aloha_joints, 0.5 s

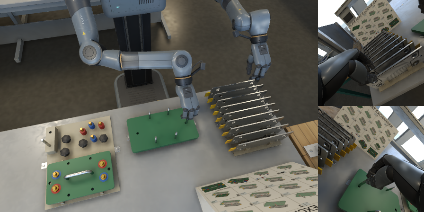R joints 52 10 -64 84 8 -83 75, 599 116 101, 12 -1 -99, 99 1 12, 0, tips 18 37 124, 24 53 124, 6 53 126, -13 48 121. L joints -18 54 13 125 46 -61 18, 489 436 133, 11 0 -99, -99 0 -11, 16, tips 16 -31 124, 25 -63 125, 6 -63 124, -13 -40 67. Torso joints 626. Base. Camera 942 -108 803, -50 14 -86, 24 97 2
[-0.317, 0.946, 0.230, 2.173, 0.795, -1.067, 0.313, 0.17, 0.016, -0.031, 0.124, 0.025, -0.063, 0.125, 0.006, -0.063, 0.124, -0.013, -0.040, 0.067, 0.904, 0.169, -1.110, 1.466, 0.141, -1.446, 1.312, 0.00, 0.018, 0.037, 0.124, 0.024, 0.053, 0.124, 0.006, 0.053, 0.126, -0.013, 0.048, 0.121, 0.626, 0.000, 0.000, 0.000]

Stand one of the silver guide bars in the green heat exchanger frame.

[-0.318, 0.946, 0.230, 2.174, 0.794, -1.067, 0.313, 0.17, 0.016, -0.030, 0.124, 0.025, -0.063, 0.124, 0.006, -0.063, 0.124, -0.013, -0.040, 0.067, 0.895, 0.168, -1.118, 1.454, 0.131, -1.429, 1.318, 0.00, 0.017, 0.046, 0.121, 0.024, 0.052, 0.124, 0.006, 0.046, 0.122, -0.013, 0.048, 0.121, 0.626, 0.000, 0.000, 0.000]
